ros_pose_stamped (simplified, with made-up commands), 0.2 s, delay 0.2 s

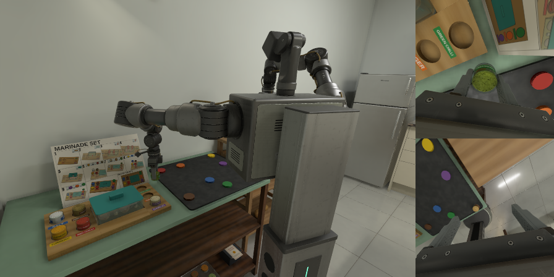R 560 -279 1179, 0 0 -100, 0 -100 0, 110. L 526 427 849, 0 0 -100, 97 -26 0, 48. Base. Camera -564 490 1402, 90 -31 -30, -31 -95 3
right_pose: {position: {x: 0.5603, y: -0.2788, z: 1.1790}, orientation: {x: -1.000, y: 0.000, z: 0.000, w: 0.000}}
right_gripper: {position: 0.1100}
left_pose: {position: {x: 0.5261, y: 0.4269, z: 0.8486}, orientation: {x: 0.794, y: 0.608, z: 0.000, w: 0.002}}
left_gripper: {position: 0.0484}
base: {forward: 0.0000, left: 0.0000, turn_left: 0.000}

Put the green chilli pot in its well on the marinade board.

right_pose: {position: {x: 0.5605, y: -0.2794, z: 1.1785}, orientation: {x: -1.000, y: 0.000, z: 0.000, w: 0.000}}
left_pose: {position: {x: 0.4821, y: 0.5004, z: 0.8480}, orientation: {x: 0.794, y: 0.608, z: -0.001, w: 0.000}}
left_gripper: {position: 0.0366}
